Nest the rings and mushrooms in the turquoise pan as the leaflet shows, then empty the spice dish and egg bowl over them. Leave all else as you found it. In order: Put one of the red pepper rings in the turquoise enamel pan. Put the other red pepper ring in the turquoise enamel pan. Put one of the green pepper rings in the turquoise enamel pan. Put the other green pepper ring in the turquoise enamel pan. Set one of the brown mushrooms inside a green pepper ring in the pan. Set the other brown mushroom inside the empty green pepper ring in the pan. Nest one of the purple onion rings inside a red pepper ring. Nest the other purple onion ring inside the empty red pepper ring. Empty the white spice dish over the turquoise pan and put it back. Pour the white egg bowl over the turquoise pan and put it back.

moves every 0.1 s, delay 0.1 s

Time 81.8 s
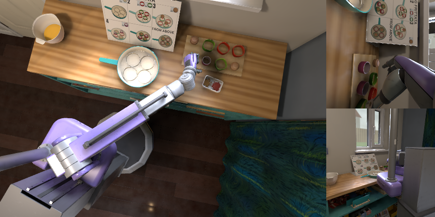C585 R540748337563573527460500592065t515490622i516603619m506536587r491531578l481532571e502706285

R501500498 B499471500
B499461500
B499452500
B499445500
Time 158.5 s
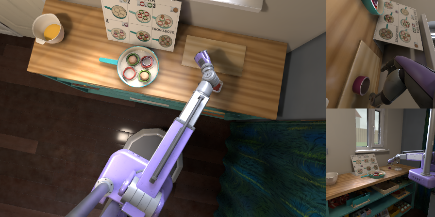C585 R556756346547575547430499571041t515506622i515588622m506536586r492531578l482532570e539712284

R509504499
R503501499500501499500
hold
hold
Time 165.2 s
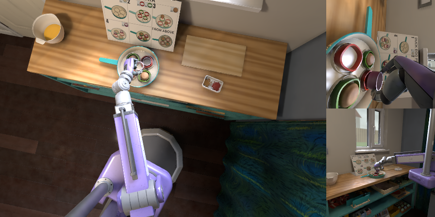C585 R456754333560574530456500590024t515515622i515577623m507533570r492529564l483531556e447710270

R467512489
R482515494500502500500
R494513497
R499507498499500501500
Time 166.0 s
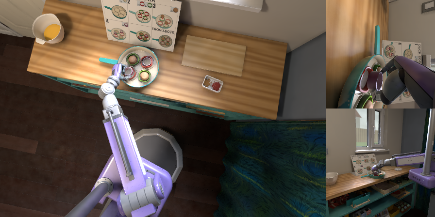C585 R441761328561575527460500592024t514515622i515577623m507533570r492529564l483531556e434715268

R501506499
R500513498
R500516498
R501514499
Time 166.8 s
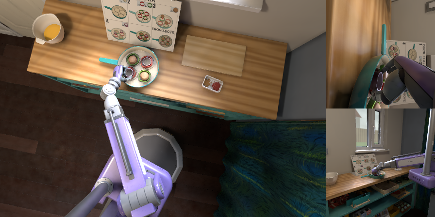C585 R441767328561575526460500592024t513516622i515577623m507533570r492529564l483531556e434721267

hold
Rt503513498
R502500500
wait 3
R501499500t502506499i501494499r500500499
R501498500t501500500i500499500r500500501l500500501
Rt500499500i500501500r499500500l499500500
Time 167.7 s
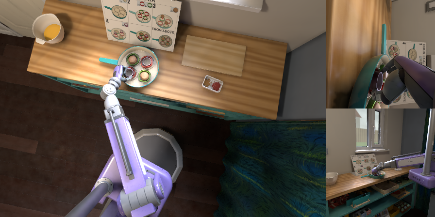C585 R442767328561575526460500592024t514515622i516577623m507533570r492529564l483531556e434721268

R501498499r500500499l500500499
R501497499t499499500i500501500r500500499l501500500
R501495499t499499500l501500500
R501488500t500495500i500505500m500500501r500500501l500500501
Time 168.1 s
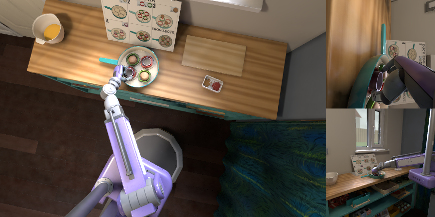C585 R442767328561575526460500592027t514514622i515579623m507533570r492529564l483530556e434720268

R504480500t501492500i500509500m500501508r500501506l500500506
R513472500500502500500t501490500i500510499m500502509l500499507
R524469500500505499500t501490500i500510498m500502509l500501507
R539478501500507499500t501489500i500510498m499502508r499501507
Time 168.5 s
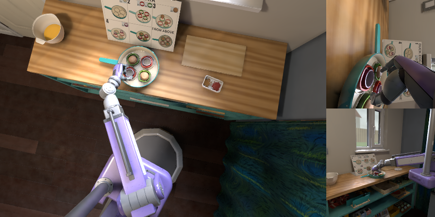C585 R444759328561575526461500592039t514506622i515588622m507533576r492529569l483530561e436714268

R549491502501508499500t501489500i500510498m499502507r499501507l500501503
R555498502501510499500i500507498m500502506r499502506l500501502
R556500501500510499500t500497500m500501503l500501506
R556500500500510499500
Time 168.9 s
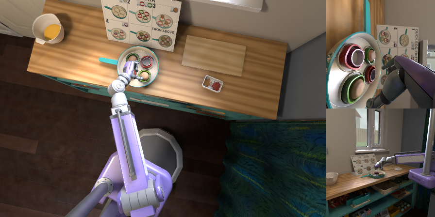C585 R465754329565574518474500597060t515493622i515600620m506536586r491531577l482531566e451710270

R556499500500510499500l500501504
R556499499500510499500
R556499497500510499500
R556500496501510499500
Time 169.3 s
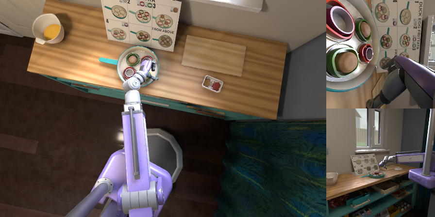C585 R488754329567574508487500599061t515493622i515601619m506536586r491532578l482532570e465710273

R556500495501510499500
R555500494500510499500
R556499492500511499500
R556499491500511499500
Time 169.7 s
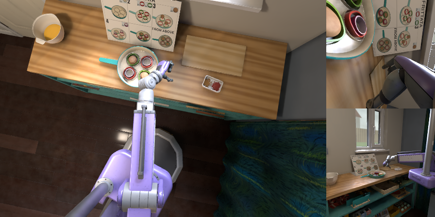C585 R508754327568574500500500600061t515493622i515601619m506536586r491532578l482532570e477711274

R554499490500510499500
R554499488500510499500
R555500487500510499500
R554500486500510499500
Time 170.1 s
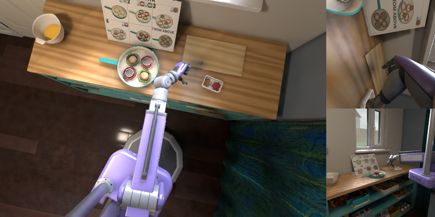C585 R531754322567573490515500599061t515493622i515601619m506536586r491532578l482532570e492711275

R554500486500510499500
R554499485500510498500
R552501485500510498500
R544508486500509499500
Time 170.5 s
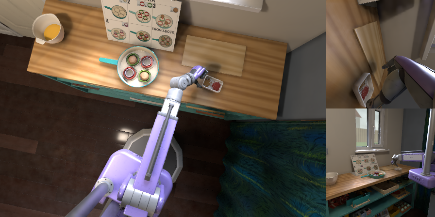C585 R554754317566573480528500596061t515493622i515601619m506536586r491532578l482532570e507711275

R535515489500507499500
R521518493500504499500
R509516497
R502510498
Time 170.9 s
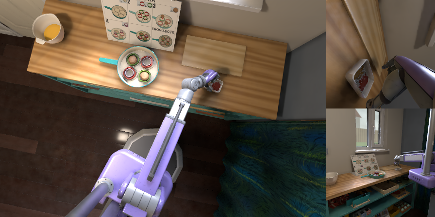C585 R569760312564572474538500592061t515493622i515601619m506536586r491532578l482532570e518717276

hold
R500500499
hold
hold
R500506499t500503500i500497501
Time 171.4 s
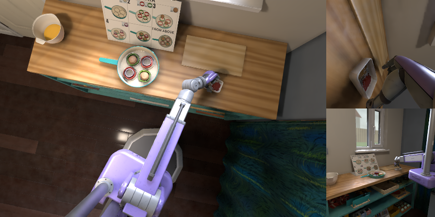C585 R569762312564572474538500592061t515493622i515601619m506536586r491532578l482532570e518718276

R500512499t500504500i500496501
R500517499t500504500i500496501
R500518499t500504500i500497501
R500515499t500504500i500499500
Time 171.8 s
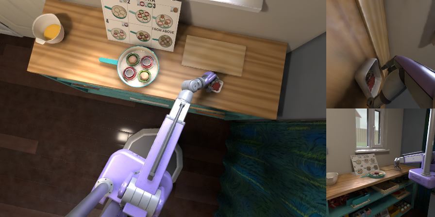C585 R569768312564572474538500592054t515497622i515596621m506536586r491532578l482532570e518722276

R500512499t500504500i500499501
R500506499t500504500i500496501
Rt500504500i501500500
Rt500504500i500501500
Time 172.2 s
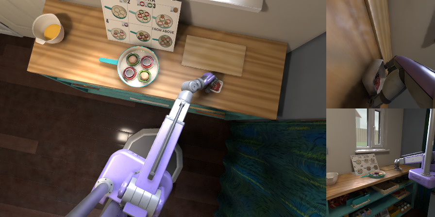C585 R569772312564572474538500593049t515501622i515595621m506536586r491532578l482532570e518726276

Rt500502500i500496501
Rt500506500i500490502m500499498r500499497l501500498
Rt500510500i500486502m500498496r500499496l501499496
Rt501511501i501489502m500498496r500499496l502499496
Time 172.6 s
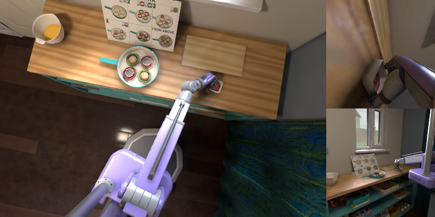C585 R569772312564572474538500593047t515502622i515593622m506536585r491532577l482532569e519726276

Rt501514500i501490501m500498496r500499496l502499496
Rt501515500m500498496r500499496l501500496
R500500499i500491501m501499496r500499496l501499496
Rt501513500m501499496r500499496l501499496
